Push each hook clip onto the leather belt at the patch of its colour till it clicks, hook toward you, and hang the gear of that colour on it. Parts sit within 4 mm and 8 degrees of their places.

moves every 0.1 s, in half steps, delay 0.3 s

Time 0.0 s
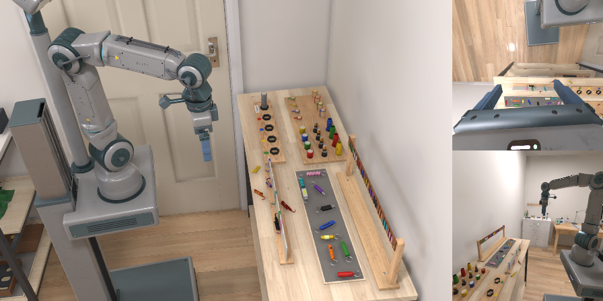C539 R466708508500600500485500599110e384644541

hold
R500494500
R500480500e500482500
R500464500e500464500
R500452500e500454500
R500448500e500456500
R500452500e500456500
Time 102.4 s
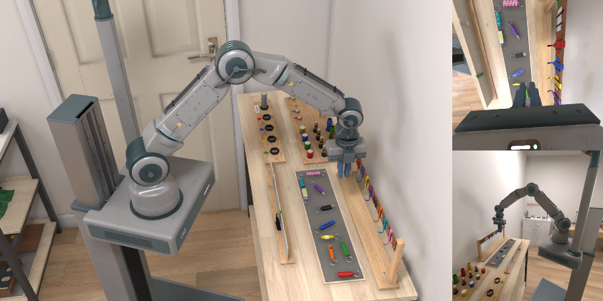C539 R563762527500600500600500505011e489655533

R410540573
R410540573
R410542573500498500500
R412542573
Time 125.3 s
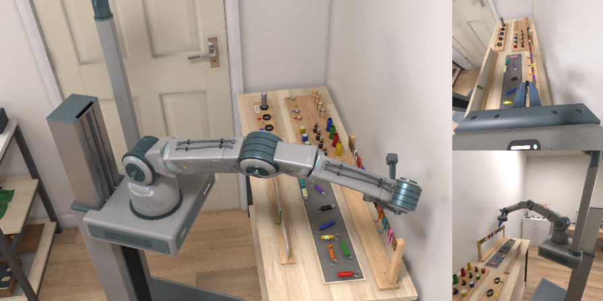C539 R585752500496562579600502504006e505694476

R502522500
R502520500
R500520500498500498500
R498518500499500496500
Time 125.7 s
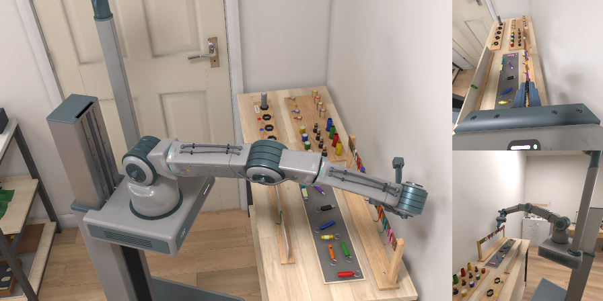C539 R588756500497562579600502503006e507699477

hold
R500502500500500498500
hold
R500500500
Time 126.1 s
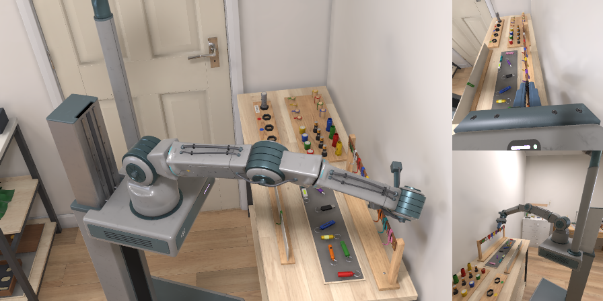C539 R587759500498562578600500503006e507699476

R500500500500500500510
R500500500500500500508
hold
hold
R500498500498500500500
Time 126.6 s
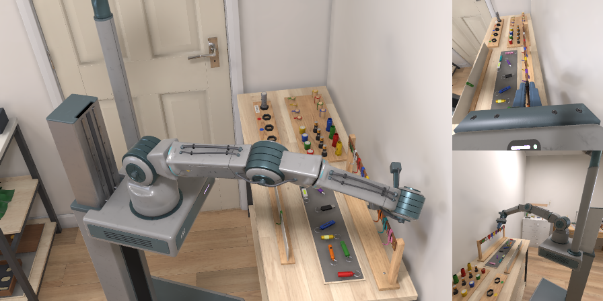C539 R588759500498562578600499503016e507699476

R498488502488500498500
R498478504476500497500
R498480504460500497500
R500492502446500497500
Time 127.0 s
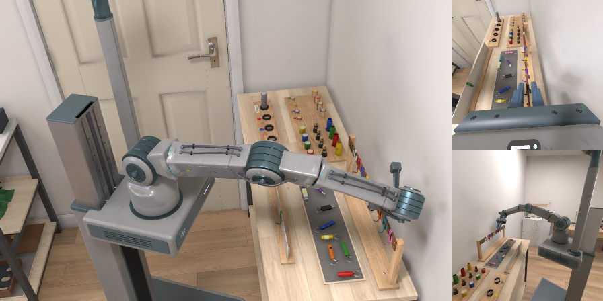C539 R588759499498563578600499503014e506697477

R500496502440500498500
R500494502440500498500
R500492500440500498500
R500492498440500498500
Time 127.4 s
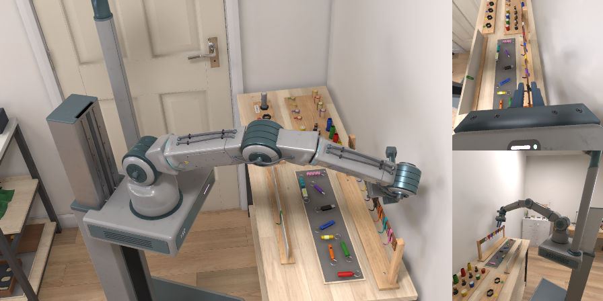C539 R587756500499580559600499503014e505685484

R500492500446500499500
R500492500456500498500
R500498498474500499500
R500504498490500499486
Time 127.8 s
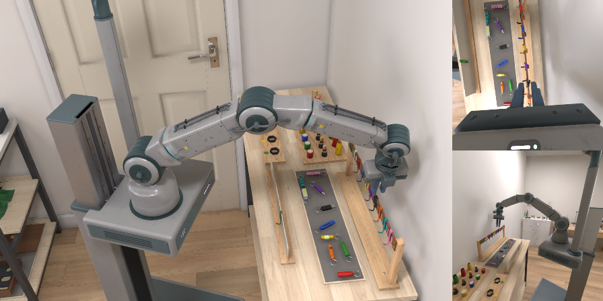C539 R587754500500599515600500504014e503671504

hold
R500504500
hold
hold
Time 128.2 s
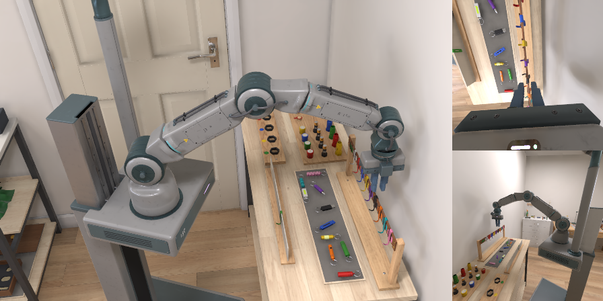C539 R587754500500600499600500504000e503670509

hold
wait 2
R500520500
R500536500
R498538500
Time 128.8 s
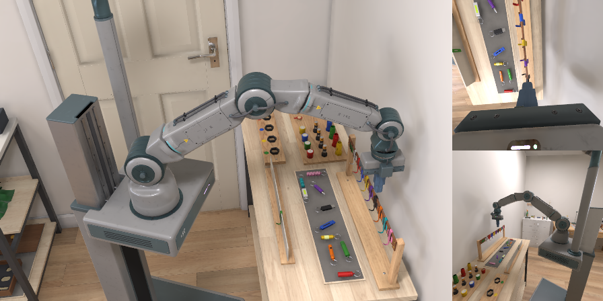C539 R587755500500600500600500504000e503670509

R500526500
R500520500
R500524500
R500534500
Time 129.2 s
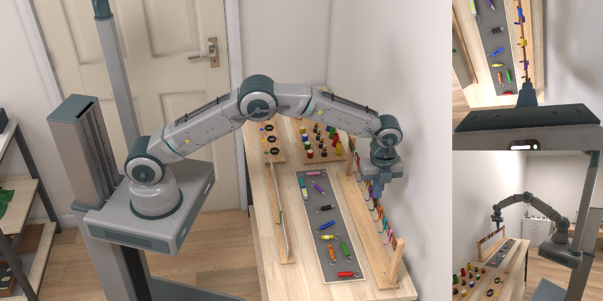C539 R587761500501600500600499504000e504672509

R500540500
R500540500
R500540500501500504500
hold
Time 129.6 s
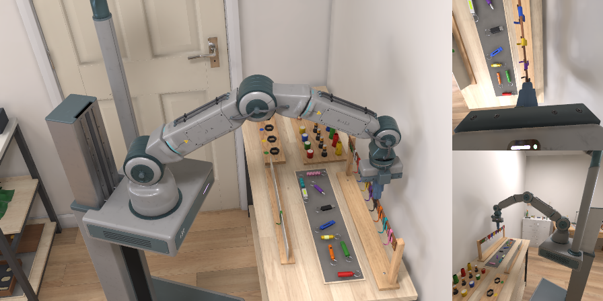C539 R587761500502600499600498504000e504672509

hold
R500512500
R496486499
R471464504
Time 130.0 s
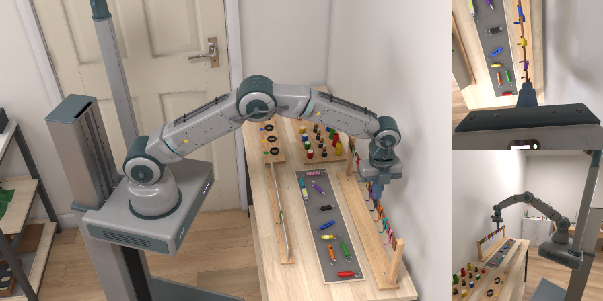C539 R587761500502600500600498504000e504672509

R440452508500500500510
R415484519500498500507
R404526526500498500506
R399548531500498502500e451446508
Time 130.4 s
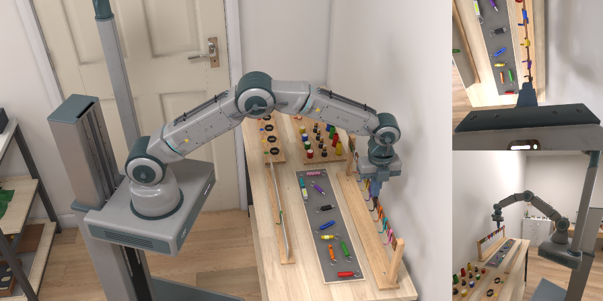C539 R581756501500600500600500504003e499665510

R397548533500498500504
R395550533500496500500
R397550531500496502503
R397550531
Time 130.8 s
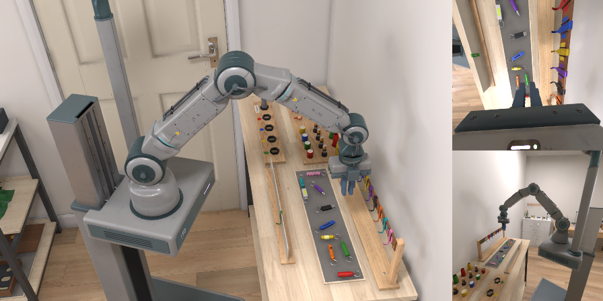C539 R561763507500600500600500506012e489653512

R397550531500498502500
R397550531500498500500
R399548531500498500500
R412542527
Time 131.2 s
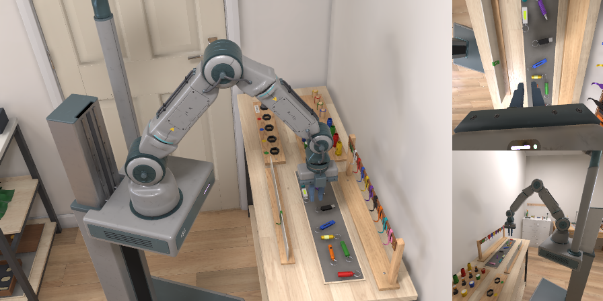C539 R540773514500600500600500508015e482647515

R429534521500498502500
R460520513
R485508504
hold
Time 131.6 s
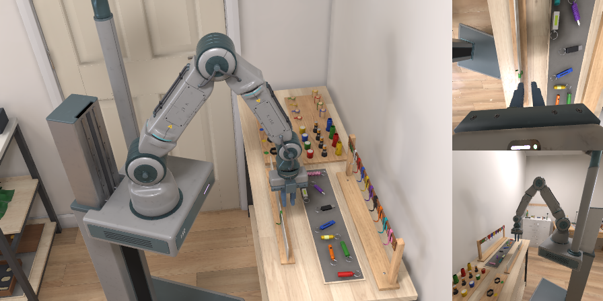C539 R522782519500600499600500509015e479645519

hold
R500516502500504500500
R499534504500510500500
R500538502
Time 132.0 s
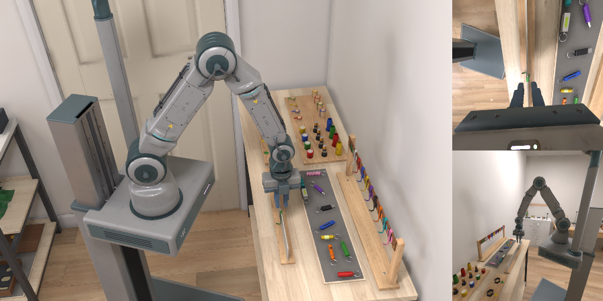C539 R520783520500600499600500510015e480645519

R500530500502504500500
R500526500
R500524500
hold
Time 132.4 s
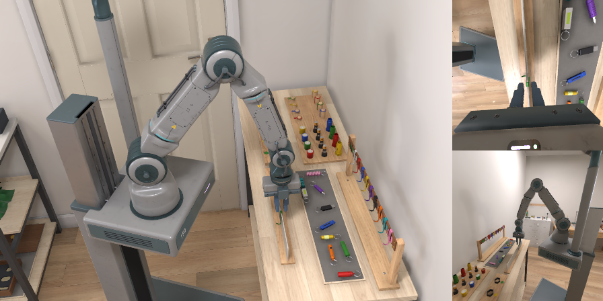C539 R520789520499600500600501505015e485649520

R500504500
hold
R500500500500500500492
R500500500
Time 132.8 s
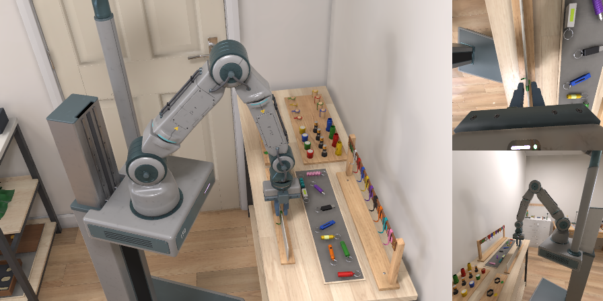C539 R520792520500600500600500504015e487651520

hold
R500500500500500500497
hold
hold
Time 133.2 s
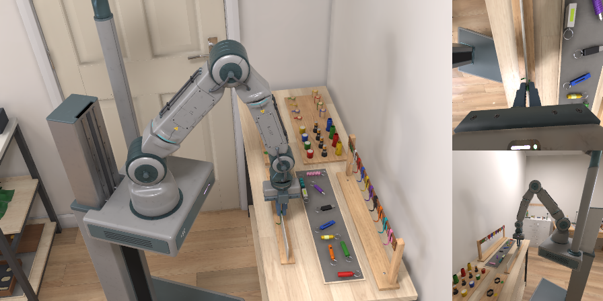C539 R520793520500600500600500504006e487651520

R500500500500500500507
hold
hold
hold
hold
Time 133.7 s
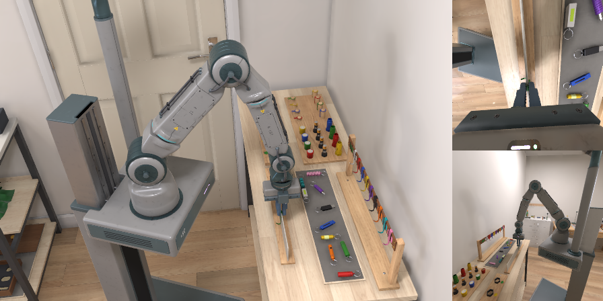C539 R520793520499600500600501504006e487651520

R500470500
R500436500
R498404500
R502394502e416444493
R527402524e435460502
R554420547e470484514
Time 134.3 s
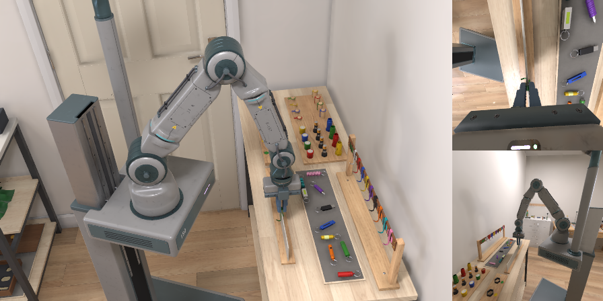C539 R520786520500600500600500504006e482647520

R578442568e507504527
R587458576500502500500e528518530
R591466578
R593466580
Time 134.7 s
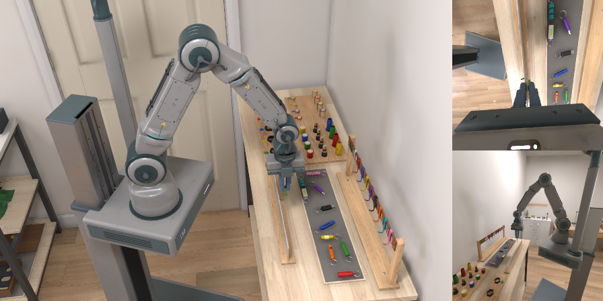C539 R527765527499600500600501504006e470640522

R592466582
R590466582
R591466580
R589468576
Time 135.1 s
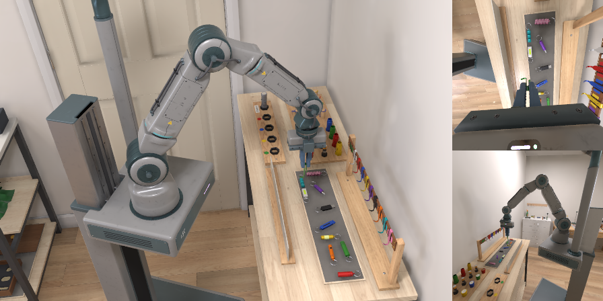C539 R546758543499600500600501504006e479646529

R578472568
R563476557502502498500
R536484531
R515494510
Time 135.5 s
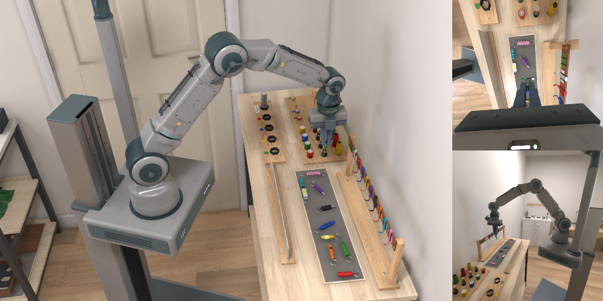C539 R565751559499600500600501504006e489656537

hold
hold
R518504500500498500500
R538506503500498502500
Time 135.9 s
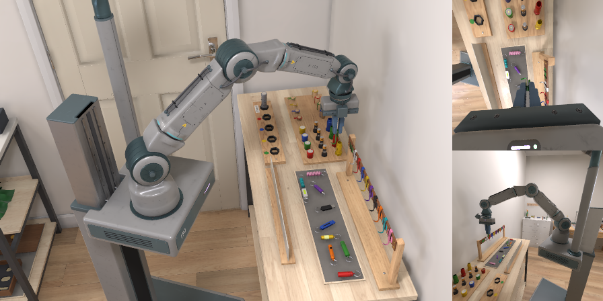C539 R571748565500600501600500503006e492660539

R554510503498498504500
R556510503
R546512502500500502500
R532514500500500502500
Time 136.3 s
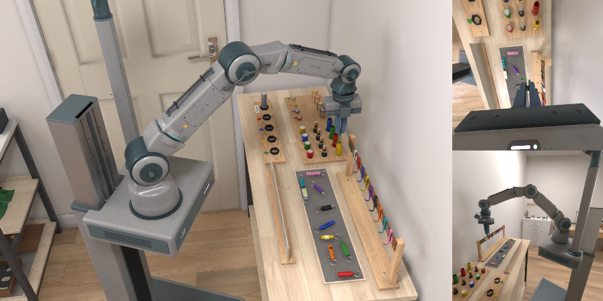C539 R576749566499600501600501504006e498667540

R518520500
R508522501
R502526500500500498500
R502530498501500496500
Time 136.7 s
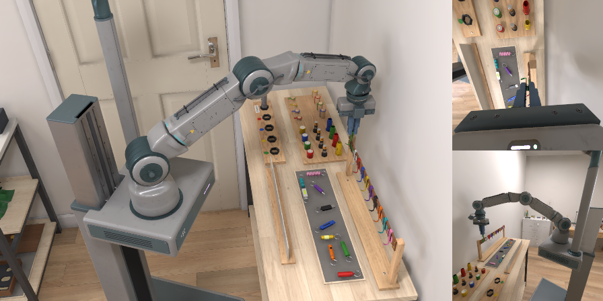C539 R585752566497600500600503504006e503676541

R500532500501500494500
R498528500501500494500
R500520500
R500508500500500498500
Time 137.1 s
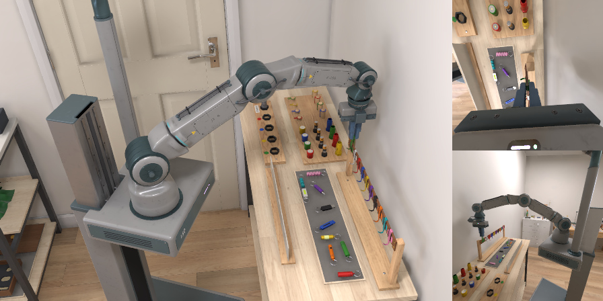C539 R585758566498600500600502504006e504678541

hold
hold
hold
hold
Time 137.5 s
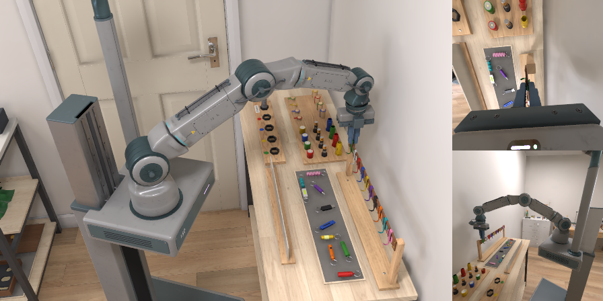C539 R585761566501600500600499504006e504677542

R502500500500500500510
R502500500500500500508
hold
hold
R498490500
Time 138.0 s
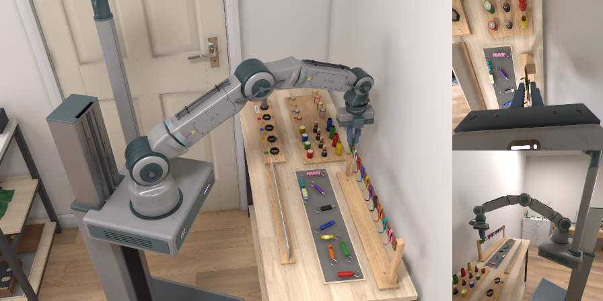C539 R585761566501600500600499504014e504678542

R498474498
R498470498
R498484498
R500500500500500500486
